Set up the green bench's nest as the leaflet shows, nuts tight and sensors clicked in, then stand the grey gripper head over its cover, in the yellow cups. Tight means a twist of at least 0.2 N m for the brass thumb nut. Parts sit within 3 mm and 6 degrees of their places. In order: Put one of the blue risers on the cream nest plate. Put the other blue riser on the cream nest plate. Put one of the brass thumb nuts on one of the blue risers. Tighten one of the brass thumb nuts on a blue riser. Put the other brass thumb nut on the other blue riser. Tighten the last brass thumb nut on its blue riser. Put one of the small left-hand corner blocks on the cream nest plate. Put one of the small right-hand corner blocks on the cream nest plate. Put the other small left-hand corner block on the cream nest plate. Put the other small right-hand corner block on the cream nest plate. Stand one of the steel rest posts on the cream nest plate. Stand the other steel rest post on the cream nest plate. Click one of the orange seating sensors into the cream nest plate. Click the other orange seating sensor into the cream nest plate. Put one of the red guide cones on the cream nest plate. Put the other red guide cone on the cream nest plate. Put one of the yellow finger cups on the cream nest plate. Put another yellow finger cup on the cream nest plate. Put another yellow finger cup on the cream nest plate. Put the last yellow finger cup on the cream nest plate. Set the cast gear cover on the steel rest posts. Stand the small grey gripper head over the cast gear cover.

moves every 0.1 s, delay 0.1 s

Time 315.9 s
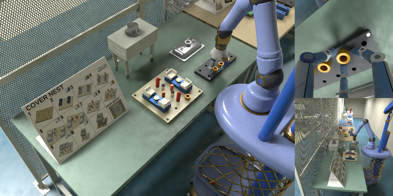C550 R588776538500600500403500524039t500472647i524514647m476514646e603643499

Rt500503500i498499500m502499500
Rt500505500i496497500m504498500
Rt500505500i496497500
Rt500505500i496497500m504498500
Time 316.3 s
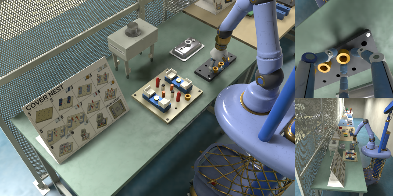C550 R588776538500600500403500524033t500476647i522512647m478513646e603643499

Rt500505500i495498500m504498500
Rt500505500i495498500m504498500
Rt500499500i498499500m504498500
Rt500505498i494496497m505497498
Rt500513494i484491491m515491492
